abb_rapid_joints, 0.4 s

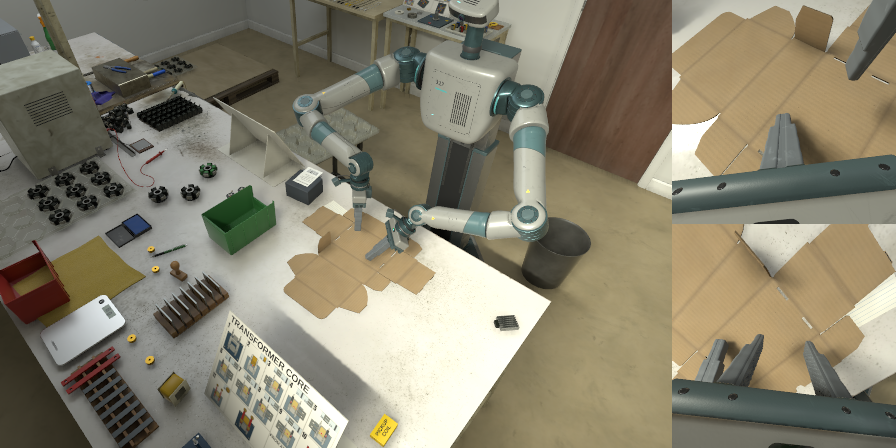R joints 75 29 -93 109 -108 82 -49, 546 -89 859, 5 3 -100, -76 -64 -6, 63. L joints 65 34 -100 108 31 -45 51, 613 26 799, 46 -45 -77, -71 -71 -1, 0. Torso joints 745. Base. Camera 1480 620 2015, -53 -47 -71, -65 76 -1
T_ROB_R: MoveAbsJ [75.1,29.3,-93.2,108.6,-108.3,82.4,-49.4], vmax, fine, tool0;
T_ROB_R: g_MoveTo 63.1;
T_ROB_L: MoveAbsJ [65.5,33.8,-99.9,108.0,30.9,-45.5,51.0], vmax, fine, tool0;
T_ROB_L: g_MoveTo 0.0;
Set_torso [745.3];
Set_base [0.0,0.0,0.0];

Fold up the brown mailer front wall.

T_ROB_R: MoveAbsJ [71.0,28.4,-92.8,115.9,-113.2,86.4,-22.1], vmax, fine, tool0;
T_ROB_R: g_MoveTo 70.1;
T_ROB_L: MoveAbsJ [64.8,32.7,-100.9,105.6,32.1,-44.7,50.4], vmax, fine, tool0;
Set_torso [743.9];
Set_base [0.1,-0.1,0.0];
